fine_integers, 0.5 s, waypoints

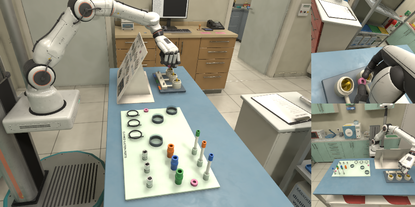R 727 225 81, 0 1 -100, 65 -76 -1, 6, tips 25 47 155, 25 85 157, 9 63 94, -14 60 84, -30 58 76. Base. Camera 440 -939 541, 15 84 -52, 99 -16 4
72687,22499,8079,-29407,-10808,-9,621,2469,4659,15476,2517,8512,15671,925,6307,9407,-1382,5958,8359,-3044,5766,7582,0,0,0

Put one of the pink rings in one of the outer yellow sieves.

72830,24669,7831,-29326,-10953,-105,0,2514,4931,15390,2613,8260,15556,925,6311,9401,-1392,5979,8331,-2999,5769,7578,1,-6,-1
